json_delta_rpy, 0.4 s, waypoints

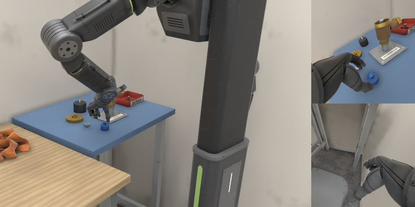R 106 -242 635, -7 36 -93, 98 -15 -13, 81, tips 13 -10 103, 18 89 104, 3 90 105, -11 90 102, -24 88 86. L 333 195 877, 4 -30 -95, -99 -12 0, 49, tips 12 -8 105, 20 -70 105, 5 -70 105, -9 -34 56, -18 -32 50. Base. Camera -701 929 1402, 67 -66 -34, -69 -72 6

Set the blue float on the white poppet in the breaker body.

{"right": {"position": {"x": -0.1, "y": 0.1, "z": 0.0}, "rotation": {"roll": 0.1, "pitch": 0.0, "yaw": 0.0}}, "left": {"position": {"x": 3.0, "y": -11.9, "z": -33.7}, "rotation": {"roll": -0.4, "pitch": 0.5, "yaw": 0.0}, "grip": 0.60, "thumb": {"thumb_x": 0.1, "thumb_y": -0.1, "thumb_z": 0.0}, "index": {"index_x": 0.0, "index_y": -0.2, "index_z": 0.0}, "middle": {"middle_x": 0.0, "middle_y": -0.1, "middle_z": 0.0}, "ring": {"ring_x": -0.1, "ring_y": 0.1, "ring_z": -0.6}, "little": {"little_x": 0.6, "little_y": 0.0, "little_z": -0.7}}, "base": {"forward": -0.1, "left": 0.0, "turn_left": 0.0}}
